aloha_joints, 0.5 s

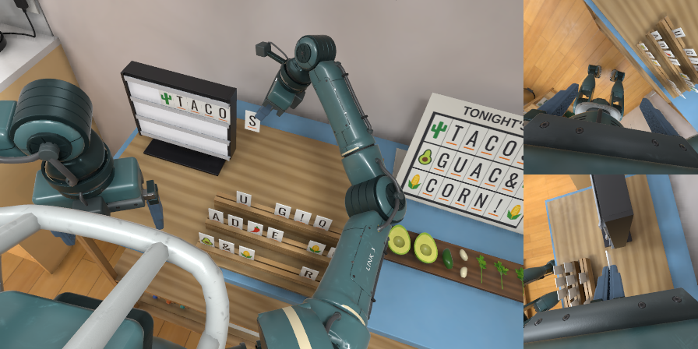R joints 83 44 -52 65 88 -98 -38, 596 -304 266, 22 39 -89, 85 -52 -1, 1. L joints 131 15 -84 101 -48 97 -89, 289 -7 379, 0 0 -100, 0 -100 0, 110. Torso joints 421. Base. Camera 15 -125 832, 57 -19 -80, -24 -97 7
[2.279, 0.259, -1.458, 1.762, -0.837, 1.697, -1.547, 1.00, 1.449, 0.768, -0.903, 1.135, 1.543, -1.706, -0.670, 0.01, 0.421, 0.000, 0.000, 0.000]

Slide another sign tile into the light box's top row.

[2.278, 0.259, -1.458, 1.762, -0.837, 1.697, -1.548, 1.00, 1.457, 0.730, -0.911, 1.097, 1.525, -1.686, -0.677, 0.00, 0.421, 0.000, 0.000, 0.000]
